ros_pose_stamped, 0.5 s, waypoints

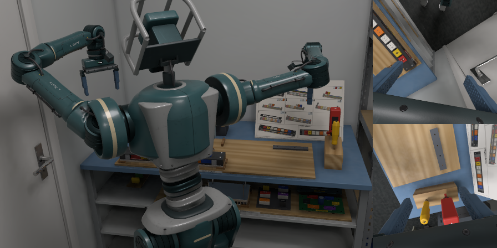R 138 -715 276, 0 -1 -100, 69 -72 1, 85. L 404 104 417, 0 0 -100, 0 100 0, 110. Base. Camera -1011 506 836, 82 -44 -38, -49 -87 -6
right_pose: {position: {x: 0.1384, y: -0.7146, z: 0.2756}, orientation: {x: 0.928, y: 0.372, z: 0.000, w: 0.003}}
right_gripper: {position: 0.0848}
left_pose: {position: {x: 0.4038, y: 0.1036, z: 0.4174}, orientation: {x: 0.000, y: -1.000, z: 0.000, w: 0.000}}
left_gripper: {position: 0.1100}
base: {forward: 0.0000, left: 0.0000, turn_left: 0.000}

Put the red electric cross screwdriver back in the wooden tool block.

finished: true
